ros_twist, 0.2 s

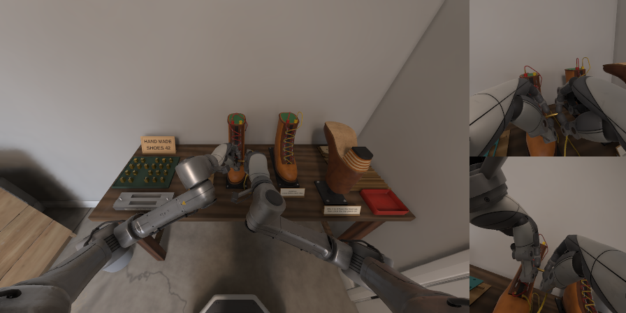R 587 -45 184, 74 21 -64, 67 -12 73, 0, tips 19 44 123, 19 58 125, 7 48 72, -11 45 64. L 590 -20 182, 27 -59 -76, -93 5 -37, 4, tips 17 -36 122, 19 -66 124, 7 -47 77, -11 -44 67. Base. Head 0 42. Camera 138 0 617, 74 0 -67, 0 -100 0

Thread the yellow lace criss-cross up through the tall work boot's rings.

right_twist: {linear: {x: 0.002, y: -0.002, z: -0.001}, angular: {x: -0.02, y: 0.02, z: -0.02}}
right_gripper: {position: 0.000}
right_thumb: {thumb_x: 0.000, thumb_y: 0.000, thumb_z: 0.000}
right_index: {index_x: 0.000, index_y: 0.000, index_z: 0.000}
right_middle: {middle_x: 0.000, middle_y: 0.000, middle_z: 0.000}
right_ring: {ring_x: 0.000, ring_y: 0.000, ring_z: -0.005}
left_twist: {linear: {x: -0.004, y: 0.027, z: 0.018}, angular: {x: 0.02, y: 0.15, z: 0.02}}
left_gripper: {position: 0.005}
left_thumb: {thumb_x: 0.000, thumb_y: 0.000, thumb_z: 0.000}
left_index: {index_x: 0.000, index_y: 0.000, index_z: 0.000}
left_middle: {middle_x: 0.000, middle_y: 0.001, middle_z: 0.006}
left_ring: {ring_x: 0.000, ring_y: 0.002, ring_z: 0.007}
cmd_vel: {linear: {x: 0.000, y: 0.000}, angular: {z: 0.00}}
head: {pan: 0.00, tilt: 0.00}
